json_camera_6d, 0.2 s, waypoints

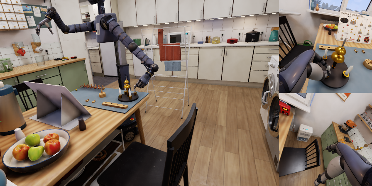R -885 -559 1526, 7 93 36, -85 24 -46, 96, tips 15 -12 123, 21 106 124, 4 106 125, -13 107 122, -28 104 102. L -33 -52 1333, -63 67 39, 19 -35 92, 2, tips 16 -34 125, 16 -58 127, 7 -44 67, -10 -42 60, -22 -40 54. Base. Camera 1270, -7 -93 -35
{"right": {"position": [-0.885, -0.559, 1.526], "rotation": [0.518, 0.269, -0.812, -0.852, 0.244, -0.463], "gripper": 0.096, "thumb": [0.015, -0.012, 0.123], "index": [0.021, 0.106, 0.124], "middle": [0.004, 0.106, 0.125], "ring": [-0.013, 0.107, 0.122], "little": [-0.028, 0.104, 0.102]}, "left": {"position": [-0.033, -0.052, 1.333], "rotation": [-0.748, -0.657, -0.093, 0.193, -0.350, 0.917], "gripper": 0.002, "thumb": [0.016, -0.034, 0.125], "index": [0.016, -0.058, 0.127], "middle": [0.007, -0.044, 0.067], "ring": [-0.010, -0.042, 0.060], "little": [-0.022, -0.040, 0.054]}, "base": [0.000, 0.000, 0.000]}

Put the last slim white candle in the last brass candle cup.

{"right": {"position": [-0.885, -0.559, 1.526], "rotation": [0.510, 0.271, -0.816, -0.857, 0.240, -0.456], "gripper": 0.096, "thumb": [0.015, -0.012, 0.123], "index": [0.021, 0.106, 0.124], "middle": [0.004, 0.106, 0.125], "ring": [-0.013, 0.107, 0.122], "little": [-0.028, 0.104, 0.102]}, "left": {"position": [-0.032, -0.052, 1.333], "rotation": [-0.748, -0.657, -0.093, 0.193, -0.350, 0.916], "gripper": 0.014, "thumb": [0.016, -0.025, 0.125], "index": [0.015, -0.069, 0.125], "middle": [0.007, -0.043, 0.069], "ring": [-0.010, -0.042, 0.062], "little": [-0.022, -0.040, 0.056]}, "base": [0.000, 0.000, 0.001]}
